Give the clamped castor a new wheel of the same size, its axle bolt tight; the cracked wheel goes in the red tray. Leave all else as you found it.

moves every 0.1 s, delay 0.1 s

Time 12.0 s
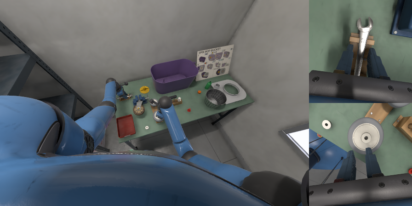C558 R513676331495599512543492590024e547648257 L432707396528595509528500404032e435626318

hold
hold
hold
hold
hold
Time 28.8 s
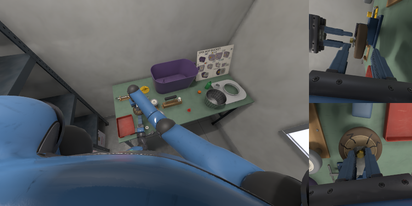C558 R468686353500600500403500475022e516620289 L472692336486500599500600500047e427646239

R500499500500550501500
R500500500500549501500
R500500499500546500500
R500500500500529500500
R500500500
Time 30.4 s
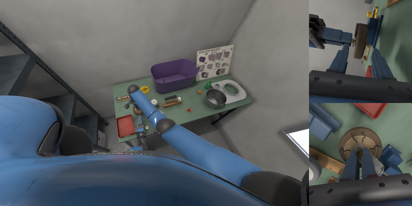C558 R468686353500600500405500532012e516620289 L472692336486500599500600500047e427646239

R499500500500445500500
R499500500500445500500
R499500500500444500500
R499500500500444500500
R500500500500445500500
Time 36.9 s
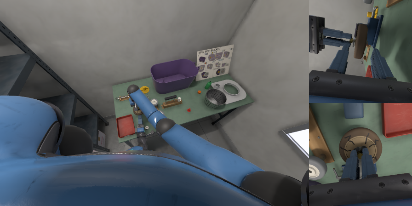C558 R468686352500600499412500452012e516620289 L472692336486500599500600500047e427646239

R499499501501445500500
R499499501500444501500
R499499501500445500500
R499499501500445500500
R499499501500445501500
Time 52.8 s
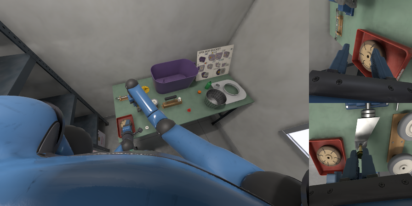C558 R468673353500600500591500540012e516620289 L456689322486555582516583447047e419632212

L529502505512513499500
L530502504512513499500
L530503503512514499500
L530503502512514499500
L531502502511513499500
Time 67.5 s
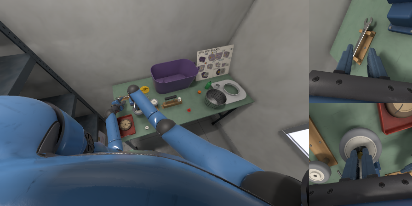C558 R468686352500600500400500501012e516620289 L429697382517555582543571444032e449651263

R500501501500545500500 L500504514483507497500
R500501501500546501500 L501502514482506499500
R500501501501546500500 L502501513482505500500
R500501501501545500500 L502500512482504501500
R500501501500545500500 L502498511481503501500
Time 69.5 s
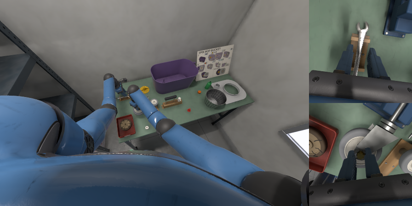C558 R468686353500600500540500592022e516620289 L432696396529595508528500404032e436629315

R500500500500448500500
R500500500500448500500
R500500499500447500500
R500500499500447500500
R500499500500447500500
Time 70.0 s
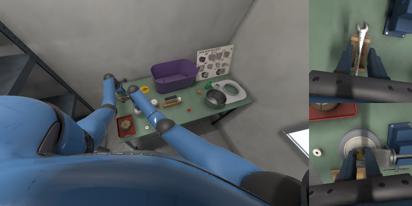C558 R468686352500600500444500583022e516620289 L432696396529595508528500404032e436629315

R500499500500447500500
R501500500500448500500
R501500500500448500500
R500499500500448500500
R500499499500448500500
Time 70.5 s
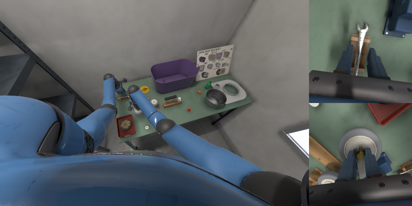C558 R468686353500600500400500497022e516621289 L432696396529595508528500404032e436629315

R500500499500447500500
R500500500500447500500
R500500500500447500500
R500500500500448500500
R500500500500448499500
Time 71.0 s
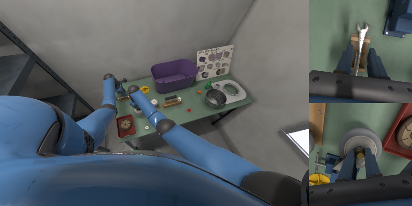C558 R468686352500600500449500414022e516621289 L432696396529595508528500404032e436629315

R500499500500447500500
R500499500500447500500
R500500500500448500500
R500500499500448500500
R500500499500447500500
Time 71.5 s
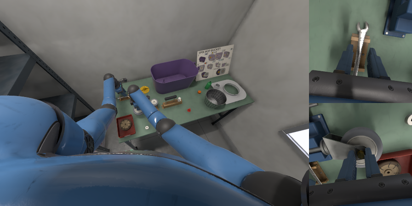C558 R468686353500600500545500411022e516620289 L432696396529595508528500404032e436629315

R500500500500447500500
R500499500500448500500
R500499500500452500500
R500500500500470500500
R500500500501489500500
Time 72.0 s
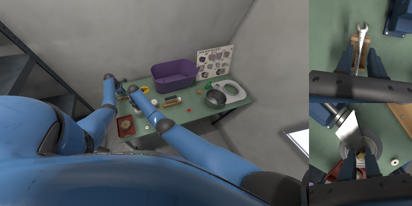C558 R468686353500600500597500476022e516620289 L432696396529595508528500404032e436629315

hold
R500500499500501500478
hold
hold
hold
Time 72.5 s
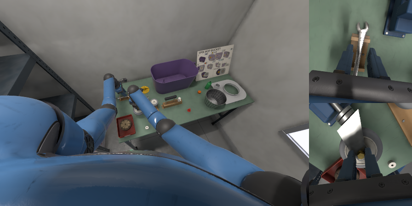C558 R468686352501600500597499477013e516620289 L432696396529595508528500404032e436629315

hold
hold
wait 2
R500499500500523501500
R500499500500546501500
R500499500500554500500
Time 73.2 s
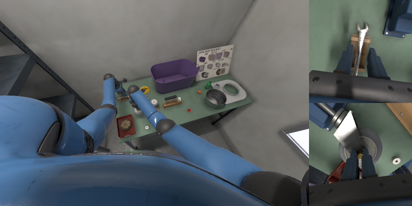C558 R468686352500600500584500446012e516621289 L432696396529595508528500404032e436629315

R500499500500554500500 L500499500
R499499500500554500500
R499499500500555500500
R499499500500555500500
R500499500500554500500
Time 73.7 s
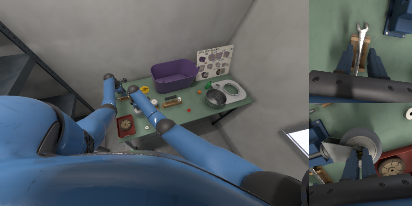C558 R468686352500600500495500400012e516620289 L432696396529595508528500404032e436629315

R500499500500555500500
R500499500500555500500
R500499500500554500500
R499499500500554500500
R499499500500555500500
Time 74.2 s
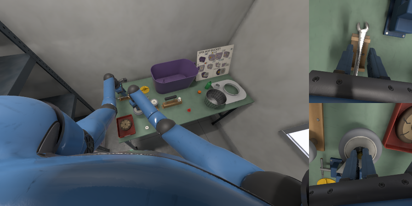C558 R468686352500600500411500454012e516620289 L432696396529595508528500404032e436629315

R500499500500555500500
R500499500500555500500
R500499500500555500500
R500499500500554500500
R500499500500554500500
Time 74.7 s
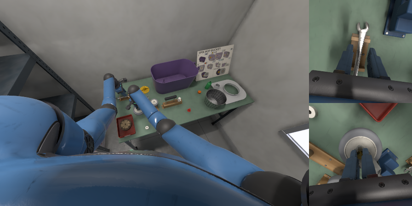C558 R468686352500600500416500554012e516621289 L432696396529595508528500404032e436629315

R500499500500555500500
R500499500500555500500
R500499500500554500500
R500499500500551500510
R500499500500532500500
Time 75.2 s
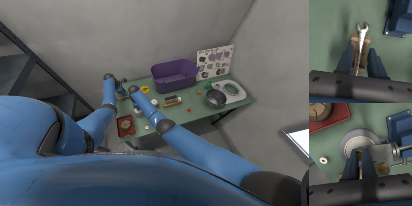C558 R468687352500600500502500600012e516621289 L432696396529595508528500404032e436629315

hold
hold
R500500500500496500500
R500500500500478500500
R500500500500459500500
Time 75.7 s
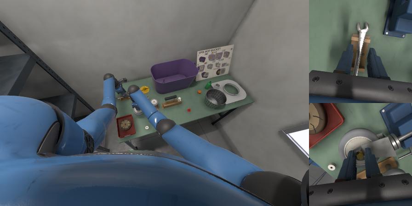C558 R468686353500600500497500600022e516621289 L432696396529595508528500404032e436629315

R500500499500451500500
R500500499500449500500
R500500499500448500500
R500500500500449500500
R500499500500449500500
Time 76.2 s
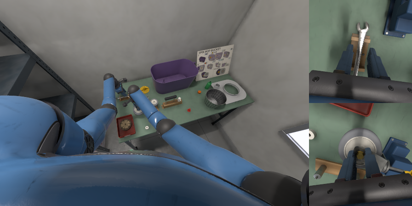C558 R468686352500600500416500555022e516620289 L432696396529595508528500404032e436629315

R500499500500449500500
R500500500500449500500
R501500500500448500500
R501500499501448500500
R500500499501449500500
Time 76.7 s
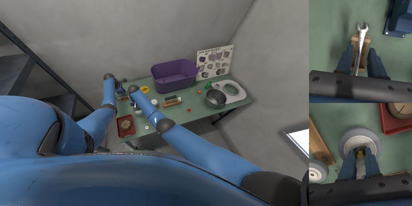C558 R468686352500600500408500461022e516621289 L432696396529595508528500404032e436629315

R500500500500449500500
R500499500500449499500
R500499500500449499500
R500500500500452500500
R500500500500471500500
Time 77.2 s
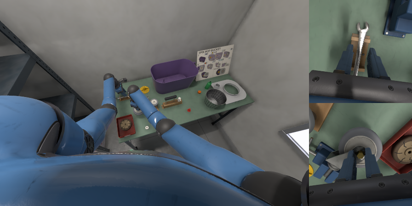C558 R468686353500600500480500402022e516620289 L432696396529595508528500404032e436629315

R500500499500490500500
hold
R500500500500500500478
hold
hold
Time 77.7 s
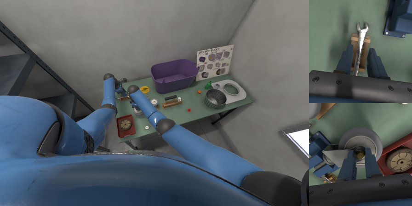C558 R468686353500600500489500401022e516620289 L432696396529595508528500404032e436629315

hold
hold
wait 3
R501499500500523500500
R501499500500547500500
R501499500500554500500
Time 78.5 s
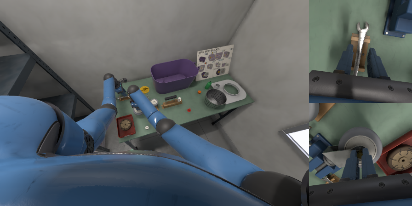C558 R468686352500600500465500406012e516620289 L432696396529595508528500404032e436629315

R501499500500554500500
R500499500500555500500
R500499499500555500500
R500499499500554500500
R500499499500554500500
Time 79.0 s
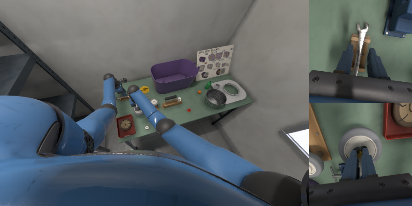C558 R468687353500600500401500484012e516620289 L432696396529595508528500404032e436629315

R500499499500555500500
R500499499500555500500
R499499499500555500500
R499499499500555500500
R499499500500554500500
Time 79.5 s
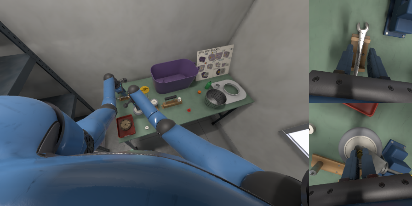C558 R468687352500600500437500578012e516620289 L432696396529595508528500404032e436629315

R499499500500554500500
R499499500500555500500
R498499500500551501510
R498499500501531501500
R498499501501511500500
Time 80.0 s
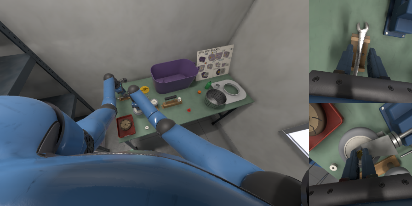C558 R468687352500600500529500596012e516621289 L432696396529595508528500404032e436629315

hold
R500500500500496500500
R501500499500477500500
R501500500500458500500
R501500500500449500500
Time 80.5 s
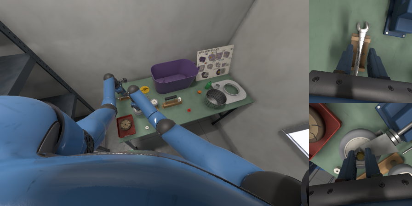C558 R468687352500600500509500600022e516620289 L432696396529595508528500404032e436629315

R500500500500447500500
R500500499500447500500
R500499500500447500500
R500499500500448500500
R500499500500448500500
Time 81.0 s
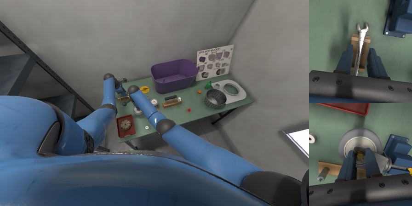C558 R468687353500600500421500561022e516621289 L432696396529595508528500404032e436629315

R500500500500448500500
R500500500500448500500
R500500500500447499500
R500500499500447499500
R500499499500447500500
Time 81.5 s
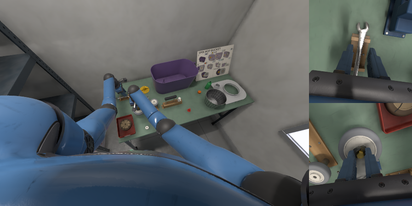C558 R468687353500600500406500466022e516620289 L432696396529595508528500404032e436629315

R501499499500448500500
R501500500500448500500
R500500500500447500500
R499499500500448500500
R500499500500448500500
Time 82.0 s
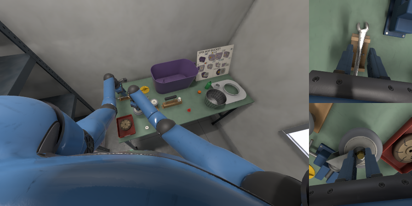C558 R468687352500600500479500402022e516620289 L432696396529595508528500404032e436629315

R500500500500447500500
R500500500500447500500
R500500500500448500500
R500500499500448500500
R500500499500448500500
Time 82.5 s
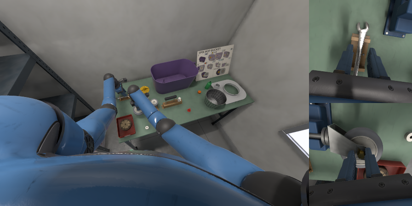C558 R468687353500600500571500430022e516620289 L432696396529595508528500404032e436629315

R500500500500447500500
R500499500501447500500
R501499500501451500500
R501500499500470500500
R500500500500490500500
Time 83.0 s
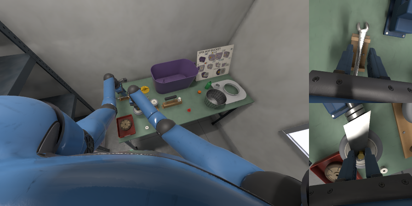C558 R468687352500600500599500516022e516621289 L432696396529595508528500404032e436629315

hold
R500499500500500500478
R500499500
hold
hold
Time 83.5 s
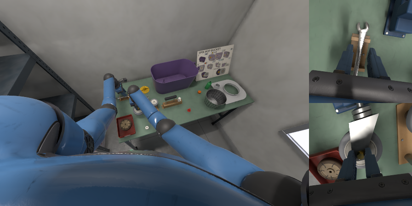C558 R468687353500600500598500520013e516620289 L432696396529595508528500404032e436629315

hold
hold
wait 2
R500500500500523500500
R500500500500547500500
R500500500500554500500
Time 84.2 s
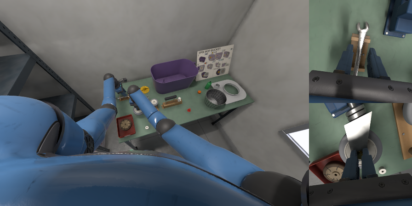C558 R468687353500600500599500485012e516620289 L432696396529595509528500404032e436629315

R500500500500554500500
R499500500500554500500
R499500500500554500500
R499500500500554500500
R499500500500555500500
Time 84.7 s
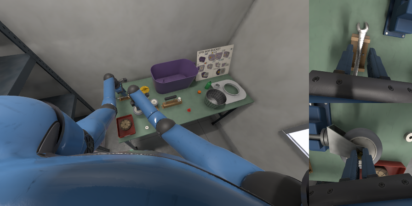C558 R468687353501600500537499407012e516620289 L432696396529595509528500404032e436629315

R499500500501555500500
R499500500501555500500
R499500500500554501500
R499500501500554501500
R499500501500554500500
